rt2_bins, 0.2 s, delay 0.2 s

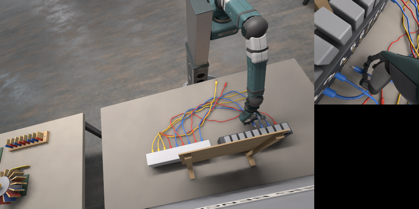R 94 -588 859, 60 -16 -79, -79 4 -61, 0, tips 19 35 107, 23 50 108, 7 45 62. Base. Camera -355 -909 2004, -9 45 -89, 97 -16 -18

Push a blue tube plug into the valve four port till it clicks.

0 129 124 128 132 127 124 255 128 128 128 128 128 128 128 128 128 128 128 128
